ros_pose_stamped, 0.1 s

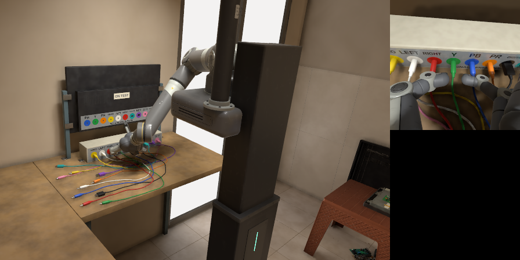R 638 80 43, 79 -2 -62, -1 -100 3, 22, tips 0 -23 157, 30 125 157, 0 22 160, -30 122 160. Base. Camera -624 775 675, 69 -65 -33, -66 -74 8
pose: {position: {x: 0.6376, y: 0.0803, z: 0.0429}, orientation: {x: 0.899, y: 0.004, z: 0.438, w: 0.015}}
gripper: {position: 0.0217}
thumb: {thumb_x: 0.0000, thumb_y: -0.0228, thumb_z: 0.1574}
index: {index_x: 0.0303, index_y: 0.1248, index_z: 0.1568}
middle: {middle_x: 0.0000, middle_y: 0.0221, middle_z: 0.1602}
ring: {ring_x: -0.0303, ring_y: 0.1217, ring_z: 0.1597}
base: {forward: 0.0000, left: 0.0000, turn_left: 0.000}

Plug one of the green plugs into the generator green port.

pose: {position: {x: 0.6262, y: 0.0849, z: 0.0608}, orientation: {x: 0.899, y: 0.004, z: 0.438, w: 0.015}}
gripper: {position: 0.0274}
thumb: {thumb_x: 0.0000, thumb_y: -0.0258, thumb_z: 0.1584}
index: {index_x: 0.0303, index_y: 0.1248, index_z: 0.1569}
middle: {middle_x: 0.0000, middle_y: 0.0231, middle_z: 0.1602}
ring: {ring_x: -0.0303, ring_y: 0.1278, ring_z: 0.1536}
base: {forward: -0.0002, left: 0.0000, turn_left: 0.000}
